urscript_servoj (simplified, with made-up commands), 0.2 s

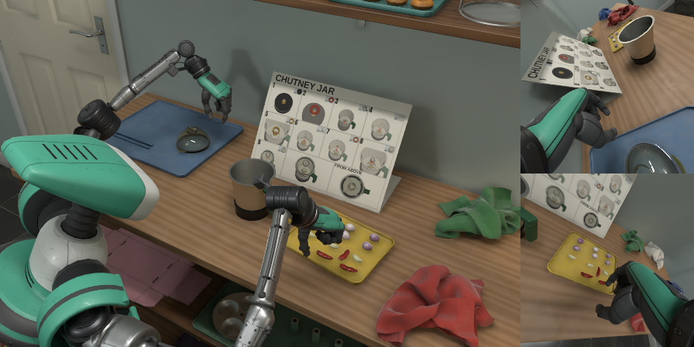R joints 125 57 -64 101 81 -89 29, 620 -230 111, 1 0 -100, 98 22 1, 25, tips 15 19 124, 15 75 125, 7 43 74, -10 40 66, -21 39 59. L joints 139 59 -81 64 115 -94 -40, 630 367 131, -2 0 -100, -59 80 1, 16, tips 15 -25 124, 15 -68 125, 6 -44 74, -10 -40 66, -21 -39 60. Torso joints 36. Base. Camera 159 -888 878, 36 73 -58, 90 -44 0
right: servoj([2.1812, 1.0034, -1.1135, 1.7614, 1.4205, -1.5618, 0.5145])
right: rq_move(188)
right: set_thumb([0.015, 0.019, 0.124])
right: set_index([0.015, 0.075, 0.125])
right: set_middle([0.007, 0.043, 0.074])
right: set_ring([-0.010, 0.040, 0.066])
right: set_little([-0.021, 0.039, 0.059])
left: servoj([2.4297, 1.0288, -1.4166, 1.1142, 2.0040, -1.6427, -0.6945])
left: rq_move(213)
left: set_thumb([0.015, -0.025, 0.124])
left: set_index([0.015, -0.068, 0.125])
left: set_middle([0.006, -0.044, 0.074])
left: set_ring([-0.010, -0.040, 0.066])
left: set_little([-0.021, -0.039, 0.060])
set_torso([0.036])
set_base([0.000, 0.000, 0.0000])

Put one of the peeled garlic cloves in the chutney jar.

right: servoj([2.1779, 1.0038, -1.1139, 1.7563, 1.4215, -1.5586, 0.5102])
right: rq_move(187)
right: set_middle([0.007, 0.043, 0.073])
left: servoj([2.4292, 1.0237, -1.4180, 1.1116, 2.0022, -1.6415, -0.6927])
set_base([0.006, -0.010, 0.0382])
